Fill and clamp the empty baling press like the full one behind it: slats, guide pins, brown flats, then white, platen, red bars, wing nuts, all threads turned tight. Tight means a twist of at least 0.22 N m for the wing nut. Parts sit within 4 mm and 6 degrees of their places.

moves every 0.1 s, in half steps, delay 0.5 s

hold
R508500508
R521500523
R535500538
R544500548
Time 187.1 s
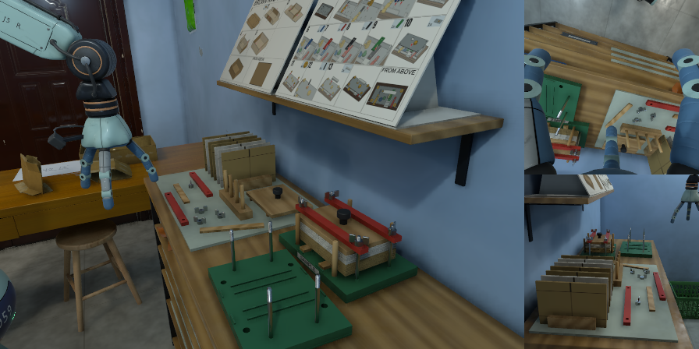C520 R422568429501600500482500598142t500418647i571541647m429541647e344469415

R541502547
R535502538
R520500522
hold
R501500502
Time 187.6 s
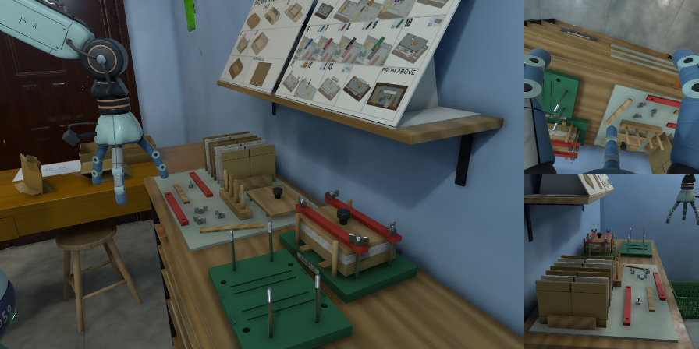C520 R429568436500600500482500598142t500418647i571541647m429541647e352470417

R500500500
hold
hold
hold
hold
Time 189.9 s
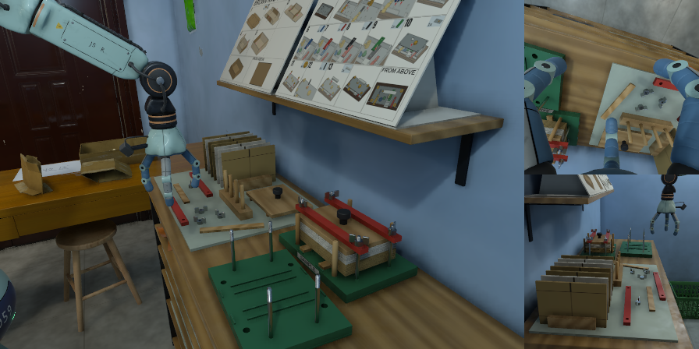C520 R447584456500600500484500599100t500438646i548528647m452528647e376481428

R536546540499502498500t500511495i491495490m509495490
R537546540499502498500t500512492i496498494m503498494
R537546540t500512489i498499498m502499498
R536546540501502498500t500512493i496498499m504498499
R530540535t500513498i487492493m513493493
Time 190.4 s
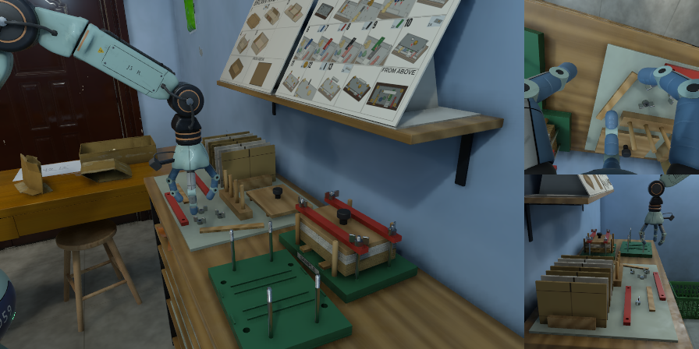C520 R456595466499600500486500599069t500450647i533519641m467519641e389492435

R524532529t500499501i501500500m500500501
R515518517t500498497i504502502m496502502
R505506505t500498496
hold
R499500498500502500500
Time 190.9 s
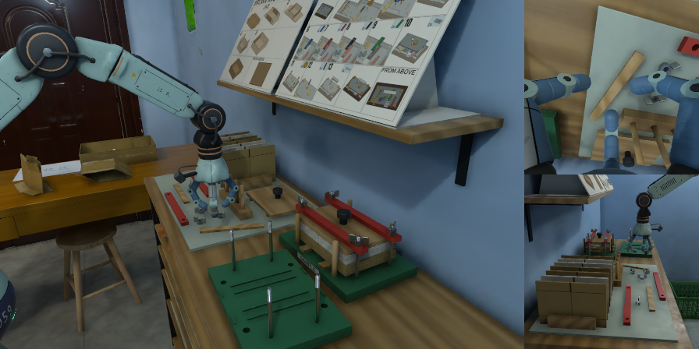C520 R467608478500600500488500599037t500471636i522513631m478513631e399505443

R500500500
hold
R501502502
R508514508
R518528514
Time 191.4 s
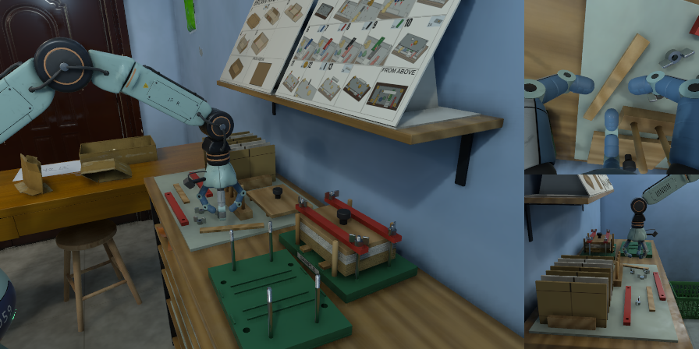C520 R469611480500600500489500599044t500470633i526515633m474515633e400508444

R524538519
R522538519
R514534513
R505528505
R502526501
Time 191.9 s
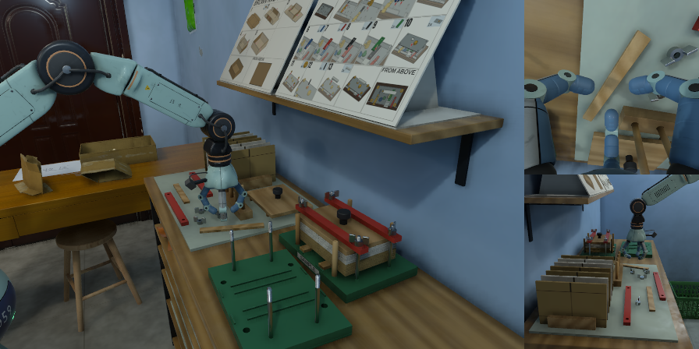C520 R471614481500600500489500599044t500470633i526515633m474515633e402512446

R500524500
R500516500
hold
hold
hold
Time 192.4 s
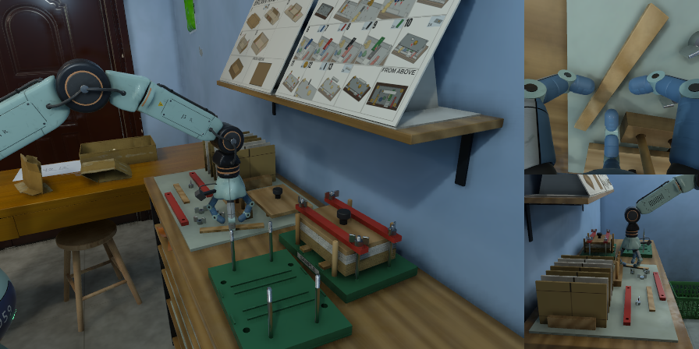C520 R474623484500600500489500599044t500470633i526515633m474515633e406520448

R499500498t500506500i496498500m504498500
hold
Rt500505500i496498500m504498500
Rt500503500i496498500m504498500
Rt500502500i496498500m504498500
Rt500503500i496498500m504498500
Rt500498500i496497500m504498500
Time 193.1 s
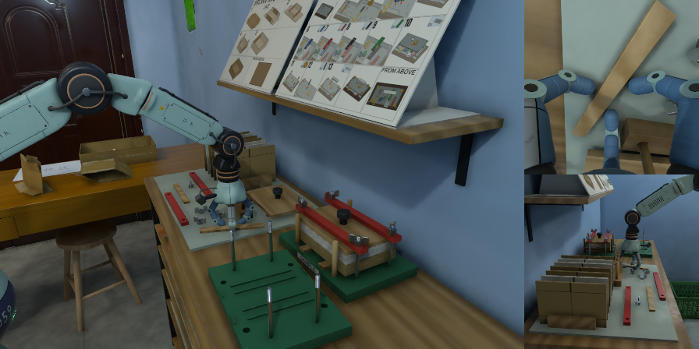C520 R474624484500600500489500599039t500473633i524514633m476514632e406520448

Ri496497500m499500500
Rt500500499i500499500m500499500
Rt500504498i499499498m502498498
Rt500506498i497498497m506496497
Ri495497497m506496497
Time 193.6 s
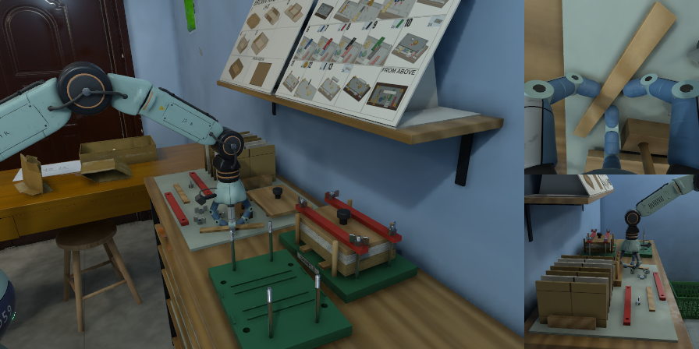C520 R474624484500600500489500599028t500478633i519511633m481511632e406520448

Rt500505498
Rt500506498i497496498m503496498
hold
Rt500505498
hold
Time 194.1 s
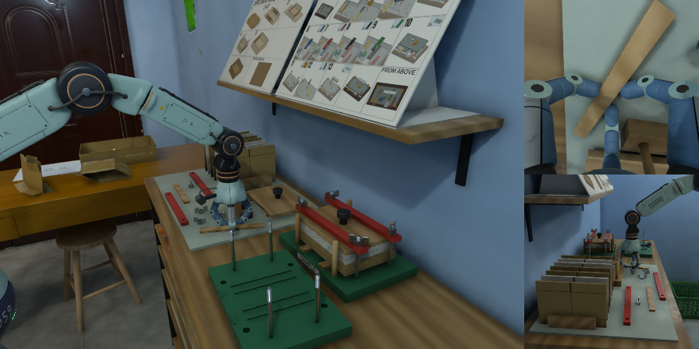C520 R474624484500600500489500599023t500478632i515510631m485510631e406520448

R501496502
R500478500i499495499m501495499
R500456500
R500432500
R502414499i497497497m503497497
R502406499
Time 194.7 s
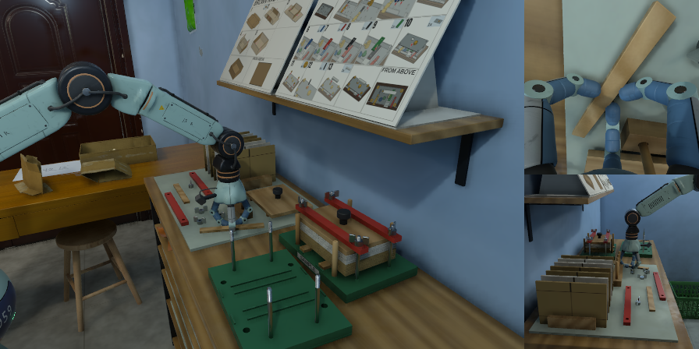C520 R474624484500600500489500599022t500478632i514510631m486510631e406520448

R500402500
R500402500
R501406502
R500426500
R500446500
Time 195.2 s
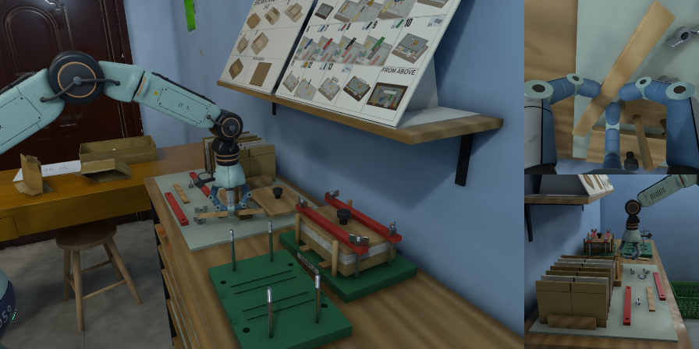C520 R474607484500600500489500599021t500478633i514510631m486510631e402512446

R500472500
hold
hold
hold
hold
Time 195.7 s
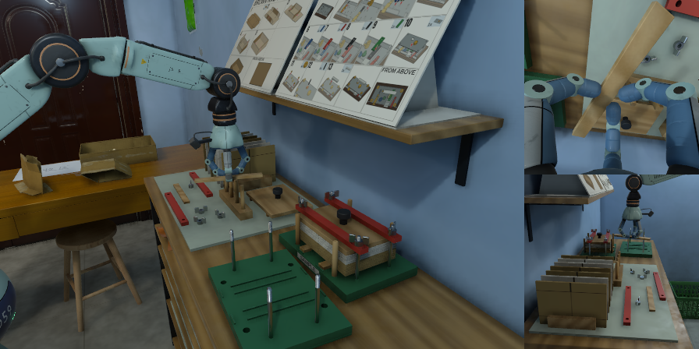C520 R474582484500600500489500599021t500478632i513510630m487510631e398505444

B501500503
B506501512
B512502526
B518503540
B524504551
B528505560
B531506567
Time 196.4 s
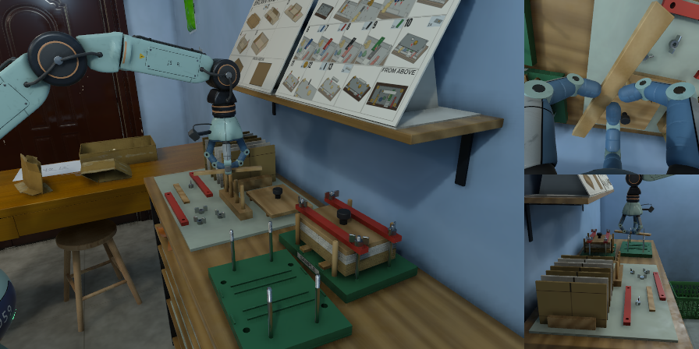C520 R474581485500600500488500599021t500478632i513510630m487510631e398505446

B533507572
R501500502 B534507574
B534507574
B532506569
B528506563
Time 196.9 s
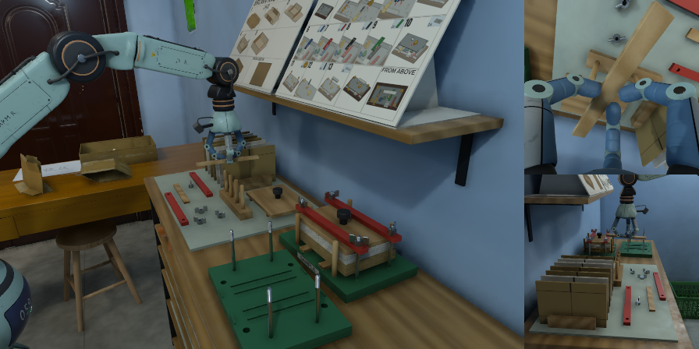C520 R470581513500600500470500596021t500478632i513510630m487510631e403505463

B525505556
B520504545
B515502532
B509501519
hold
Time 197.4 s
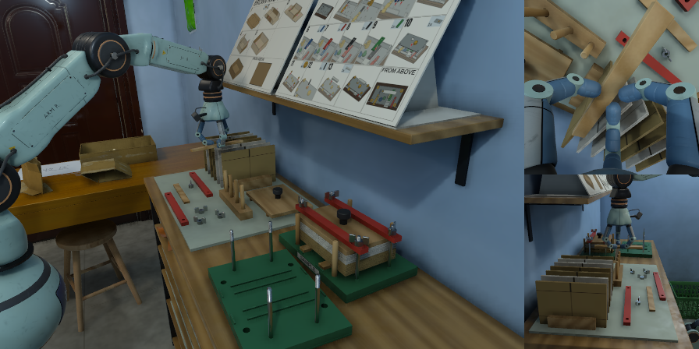C520 R455581554500600500446500584021t500478632i513510630m487510631e404505487

hold
R509498473500502500500 B500500500
R521498445
R530498419499504502500
R536498403499506502500
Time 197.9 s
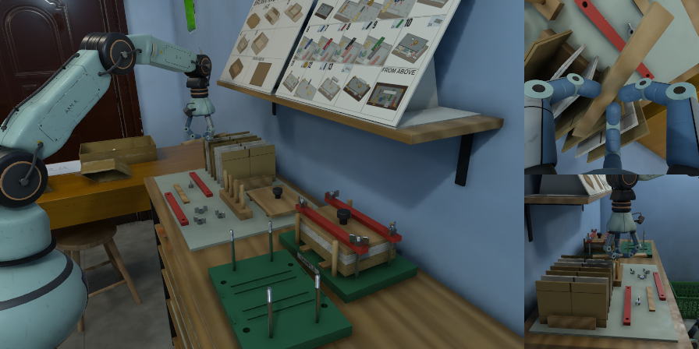C520 R444581572500600500435500576021t500478632i513510630m487510631e402505496

R537496397499506502500
R537496397499506502500
R539498397499506502500
R539500397498506501500
R536500395498506501500
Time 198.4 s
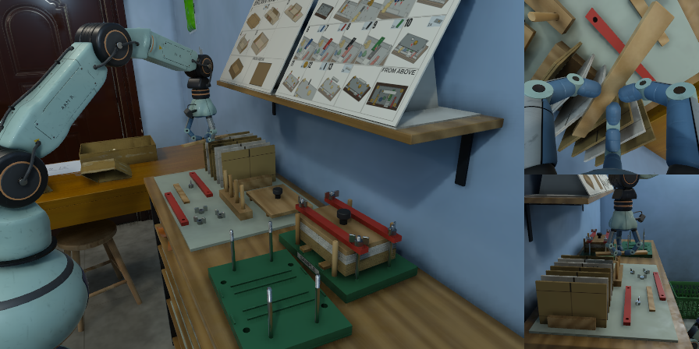C520 R449581558499600500437500578021t500478632i513510630m487510631e403496486

R534500396498506501500
R537500397500506500500
R537500397500506500500
R535500398498506501500
R535502398498506501500
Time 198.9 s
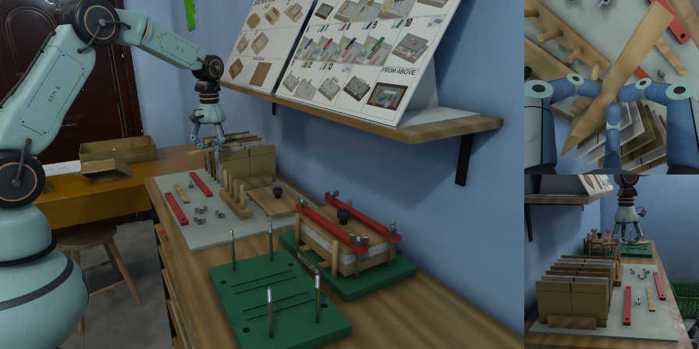C520 R460581527498600500442499582021t500478632i513510630m487510631e404486470

R537502397499506498500
R535502398499506498500
R535500398498506501500
R535502400498506501500
R535504400499506498500
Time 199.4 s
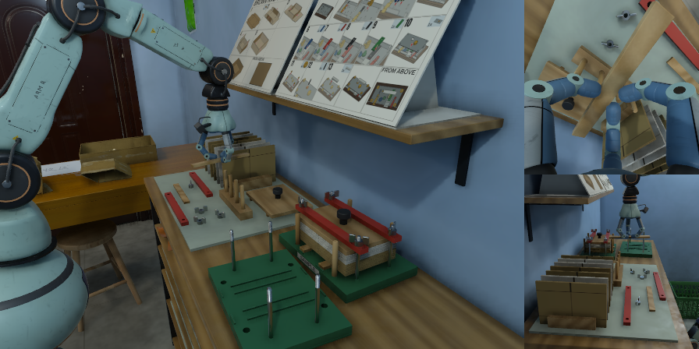C520 R468581501497600500446498584021t500478632i513510630m487510631e404481459

R535504398499506498500
R533506398499508498500
R535508398499506498500
R534512396499506498500
R535516398499506498500
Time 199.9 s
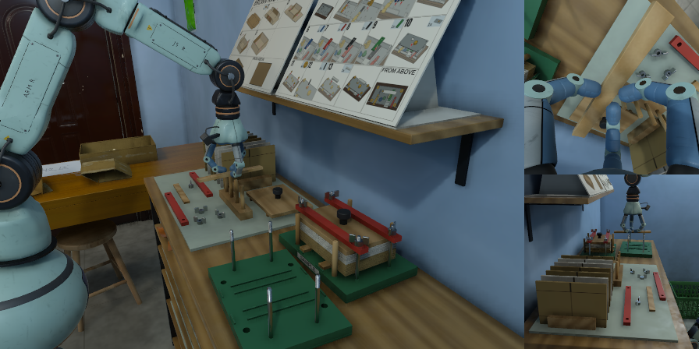C520 R478582472498600501451498587021t500478632i513510630m487510631e406479450

R535520400499506498500
R532528402498506499500
R533540404498506499500
R532550411499504498500
R531558415499504498500
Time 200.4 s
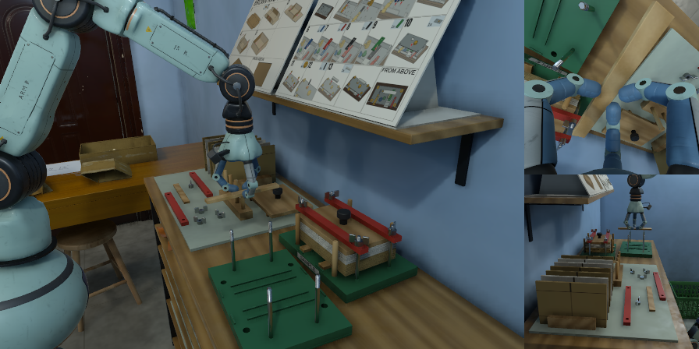C520 R487584444499600502457498590021t500478632i513510630m487510631e412481441

R530564418498504499500
R528570420498504499500
R526570427498504499500
R521558440
R518542458
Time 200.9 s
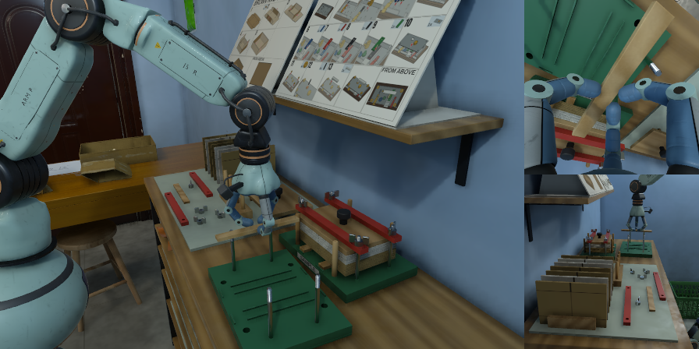C520 R496594418500600502461498592021t500478632i513510630m487510631e424489431

R509522479
R500508494
hold
hold
R502514508
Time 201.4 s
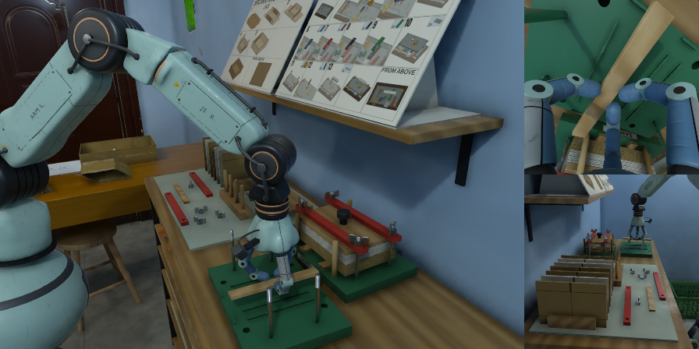C520 R504613397500600501464499593021t500478632i513510630m487510631e436502421

R502530516
R502532514
R500524506
Rt500502498i501498499m499498499
R498504501t500498500i506501501m494501501
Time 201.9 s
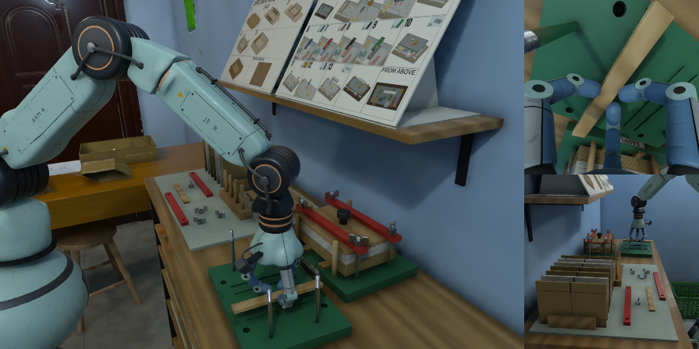C520 R504615397500600500464500593021t500478632i513510630m487510631e436503420

Rt500495501i510503502m490503502
Ri510503502m490503502
Rt500495502i507503502m492503502
Rt500495502i505502502m494503502
hold
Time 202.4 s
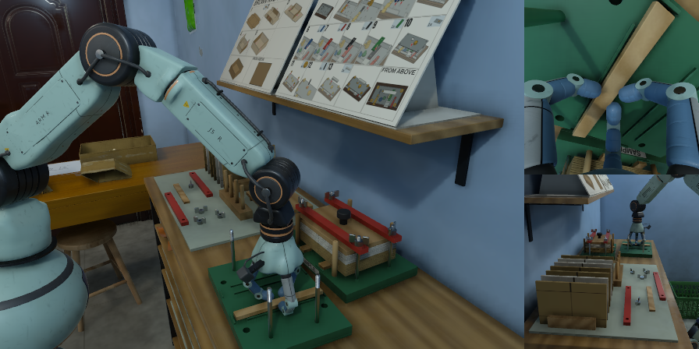C520 R504620399501600500464500593021t500478632i513510630m487510630e438505421

Rt500496502i501500500m499501501
Ri499500500m501499500
Rm502499500
Rt500497503
Rt500497503
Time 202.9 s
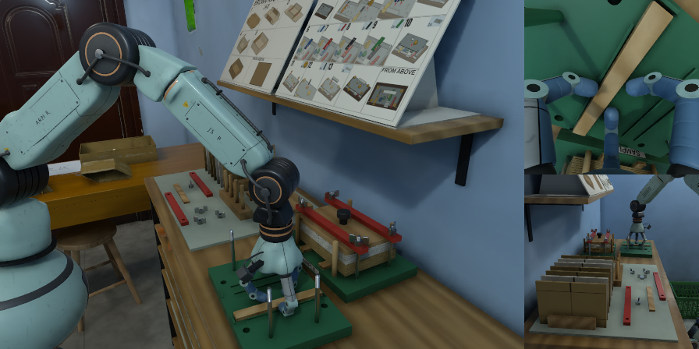C520 R504620399501600500464500593039t500474631i524514633m475514633e438505421

R500500500
R501478502
R500452508500504500500t500494502i502501499m498501499
R499434533502512499500t500498500i502501500
R496428561504520499500t500500499i502501500m498501500
R494432578501526498500t500502498
R491436583501530498500
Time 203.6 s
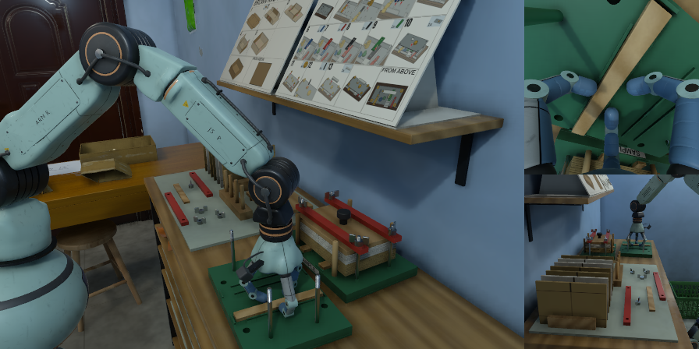C520 R504618399500600500464500593040t500471634i524514633m476514633e437504421

R486442589504530499500
R481450590504528499500
R473462592502526499500
R465472594500526500500
R457484596501526502500
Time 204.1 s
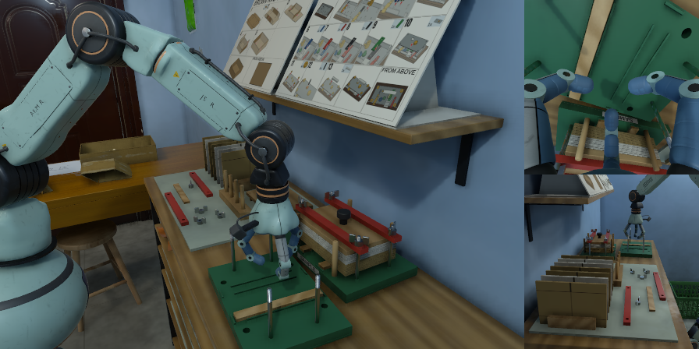C520 R503601413503600501480500598044t500470633i525515633m474515633e428493430

R453494595501526502500
R449502590501524502500
R448506591501524502500
R446510591501524504500
R445512589501522504500
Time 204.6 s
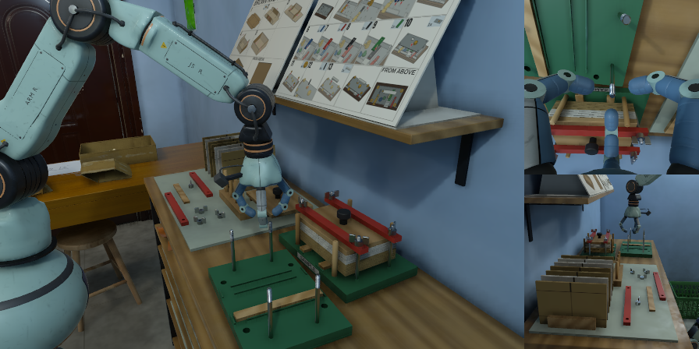C520 R494590441504600501509498600043t500470632i526515633m474515633e417484441

R445514589501522502500
R445516589499522502500
R445516587499522502500
R445516587501522502500
R443516588501524502500
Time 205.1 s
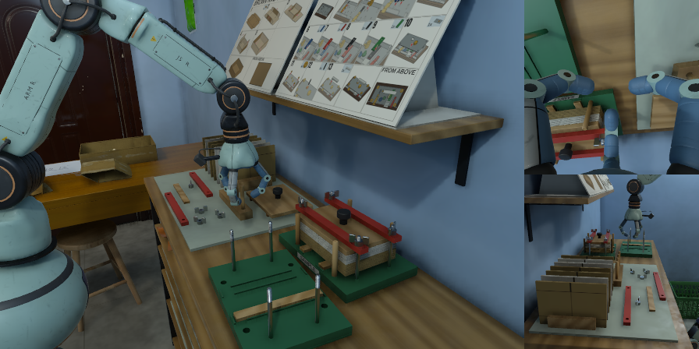C520 R482592464502600500529499596044t500470632i526515633m474515633e409481450

R443518588501524502500
R443518588502522501500
R445518587502522501500
R443518588501522502500
R442518586501522502500
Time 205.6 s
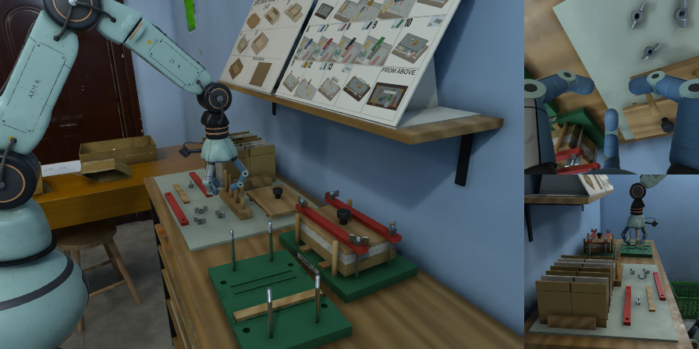C520 R465596491501600499551501586044t500470632i526515633m474515633e404481458

R444518585502522501500
R443516588502524499500
R441518588500524500500
R442518586502522499500
R442518586502522499500
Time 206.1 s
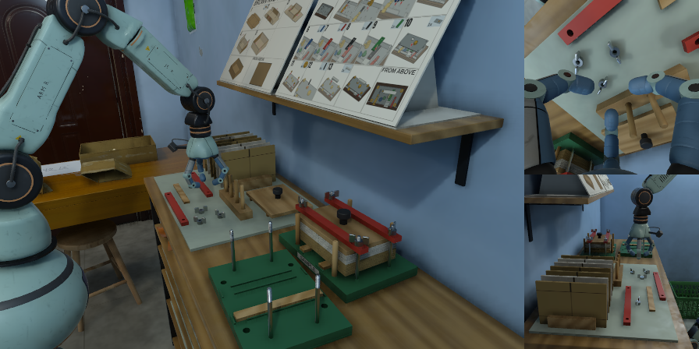C520 R449601515499600499568501573044t500470632i526515633m474515633e402484469

R442518586502522499500
R442520586502522499500
R443518581502522499500
R452514569502518499500
R467510548502514499500
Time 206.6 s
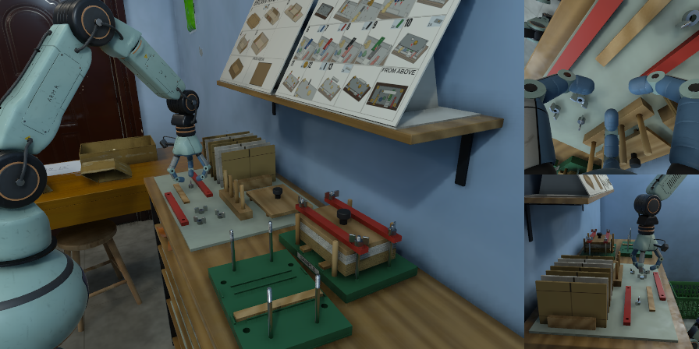C520 R435606537500600499581501559044t500470632i526515633m474515633e398490482

R484506525
R496502507
hold
hold
R506514490
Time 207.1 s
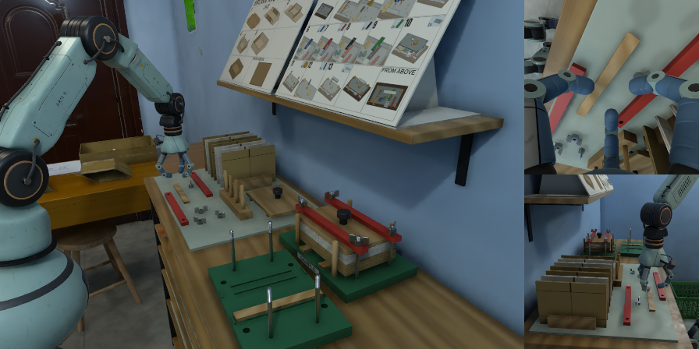C520 R419610559501600499591500541044t500470632i526515633m474515633e394498493

R514528482
R519536478501500502500
R517538479
R510536485
R504530493
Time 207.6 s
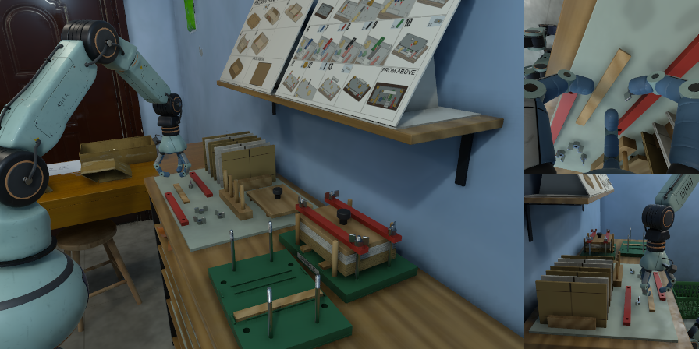C520 R419611560500600500591500540044t500470632i526515633m474515633e394498494

R501526498
R502524499
R500516500
hold
Rm500501500
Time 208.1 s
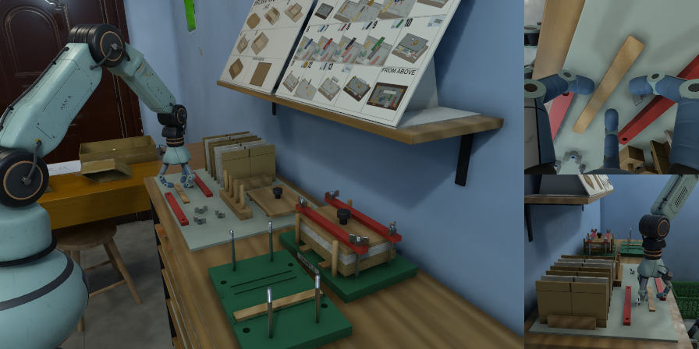C520 R423621555499600500591500540044t500470632i526515633m474515633e398501495

Rt500506500i496498500m504498500
hold
hold
Rt500503501i496498501m504498501
Ri497498501m504498501
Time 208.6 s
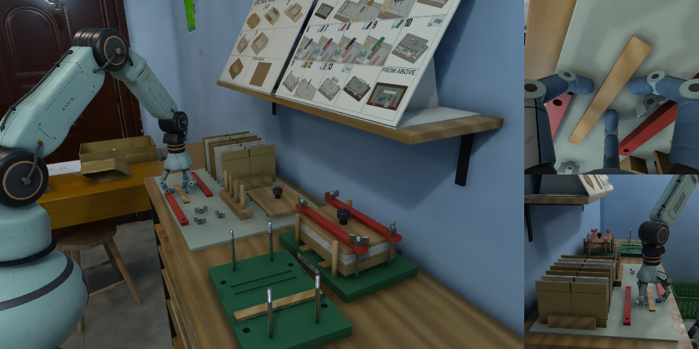C520 R423624555500600500592500540044t500470632i525515632m474515632e398503496

Rt500502500i496498500
Rt500503500i496497500m504497500
Rt500498500i496497500m502499500
Rt500499500i500499500m500499500
Rt500502498i498499498m502498498
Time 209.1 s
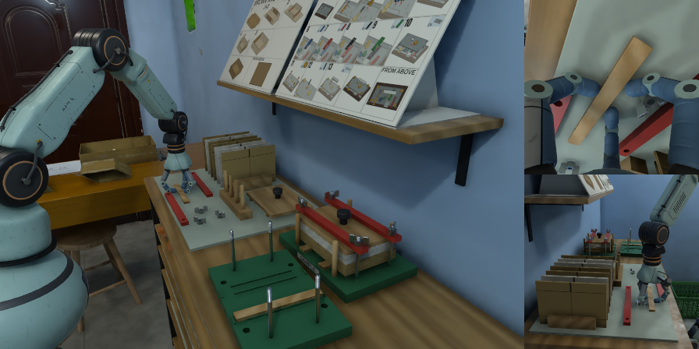C520 R423624555500600500591500540031t500477633i520512632m480512632e398503496

Rt500505497i496498497m505497497
Rt500505498i496497497
Rt500505498i496496498m504497498
Rt500505499m503496499
Ri498496499
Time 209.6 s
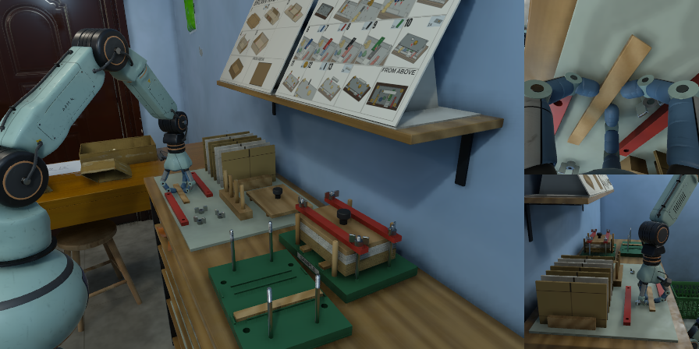C520 R423625555500600500591500540026t500477632i517510632m483510632e398503496

hold
hold
R503478495
R509456485500504500500
R522452457500512500500i499495498m501495498
R535458429501522502500
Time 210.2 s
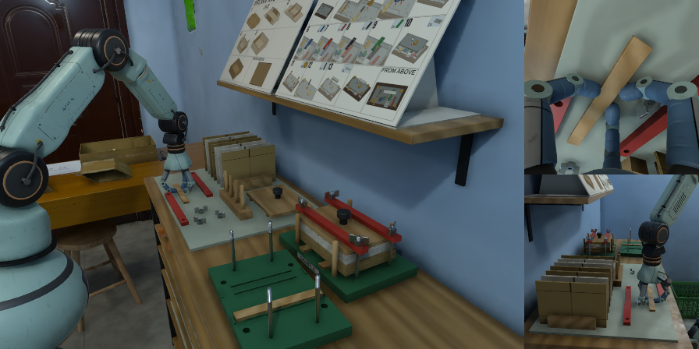C520 R423625555500600500591500540022t500478632i515510631m486510631e398503496

R542462416501526502500
R545464413499526502500
R545466412499526502500
R547470413498528501500
R549470412498528501500
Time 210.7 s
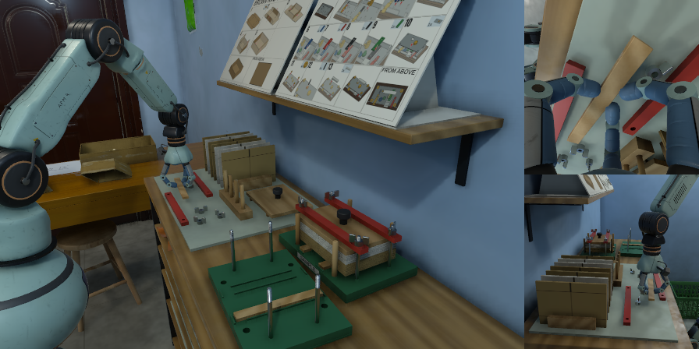C520 R427615546499600501595501532022t500478632i515510631m486510632e399495488

R549472412498526501500
R549472412500526500500
R549474412500526500500t500505497i500495499m500495498
R551474410498528501500
R551474412498528501500
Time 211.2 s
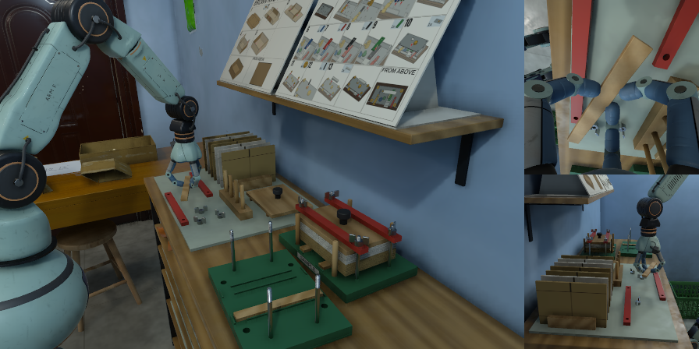C520 R441605519498600501600502504022t500478632i515510631m486510632e400485472

R549476412500526500500
R549476412500526500500
R549476412499526498500t500505498i496497497m503497497
R551476410499528498500
R551476412500528500500
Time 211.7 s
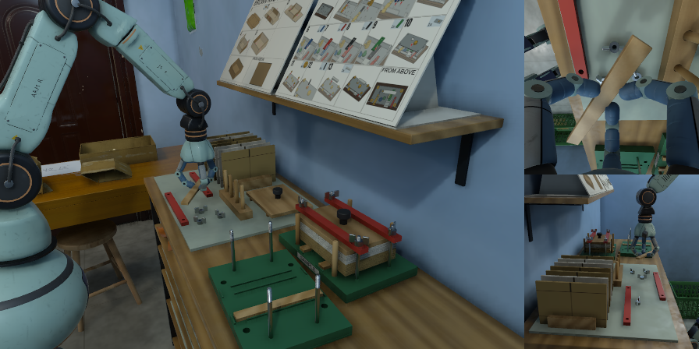C520 R455598495497600503598503479022t500477632i515509632m485509631e400480459

R552478414500526500500
R549480412499526498500i499496499m502497499
R549480410501528498500
R551482410501528498500
R551486410499528498500i498497498m502497498
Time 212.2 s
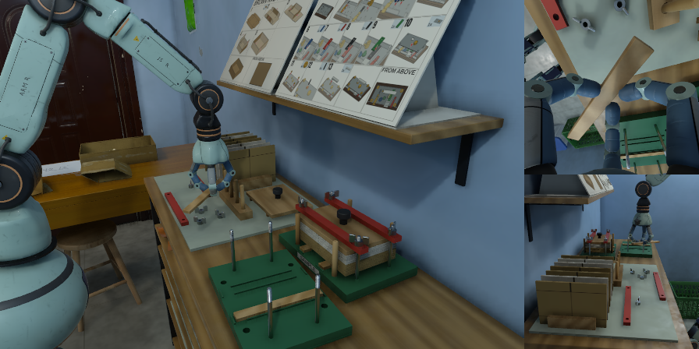C520 R467592473498600505590503457021t500478632i513510631m487510631e402477450

R552490409499528498500
R553496411500528500500
R551508412500530500500
R552524416499530498500
R549546427498530499500
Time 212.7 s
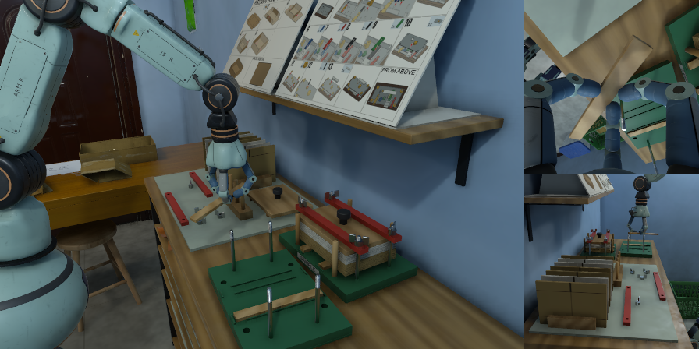C520 R482587445501600506574503433020t500478632i513510631m487510631e407479442

R544566441494528502500
R539582459492526502500
R534588472492522502500
R525578485492518502500
R517556493494512502500
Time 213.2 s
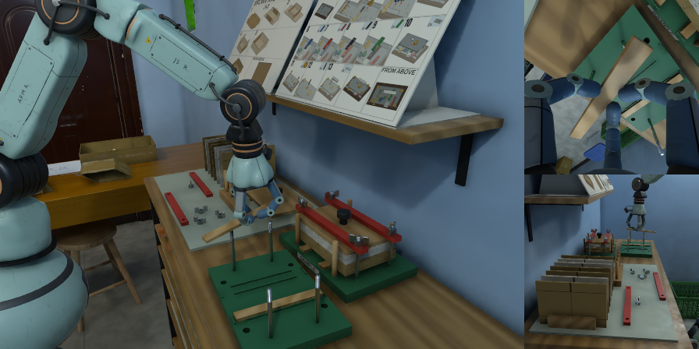C520 R495592424503600506555504416020t500478632i513510631m487510631e419486434

R510530497498506501500
hold
hold
hold
hold
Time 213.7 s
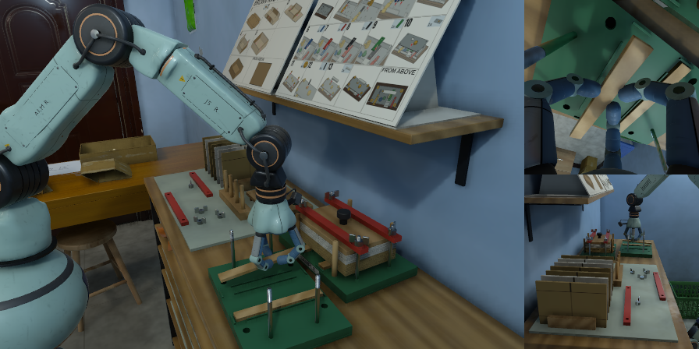C520 R503612416500600500537500407020t500478632i513510631m487510631e434499430

R500518500
R499534498500502500500
R500534500
R500524500t500504499i499498499m501497499
R500512500t500501500i500499500m500499500
